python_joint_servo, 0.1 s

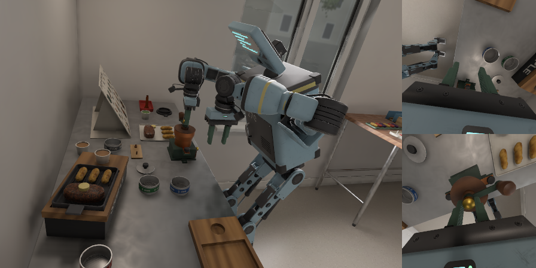R joints 123 13 -87 90 -81 95 -90, 482 -7 179, 0 -1 -100, -22 -97 0, 26. L joints 150 52 -112 110 -68 89 -38, 454 267 223, 1 0 -100, 100 -3 1, 46. Torso joints 428. Base. Camera 858 1019 637, -37 -83 -43, -93 33 16
right.servo_j([2.155, 0.227, -1.520, 1.563, -1.421, 1.663, -1.569])
right.gripper.move(0.026)
left.servo_j([2.611, 0.911, -1.951, 1.923, -1.194, 1.557, -0.660])
left.gripper.move(0.046)
torso.move(0.428)
base.move(0.000, 0.000, 0.000)

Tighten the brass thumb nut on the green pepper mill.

right.servo_j([2.165, 0.235, -1.533, 1.567, -1.411, 1.646, -1.104])
right.gripper.move(0.000)
left.servo_j([2.611, 0.910, -1.951, 1.924, -1.193, 1.557, -0.658])
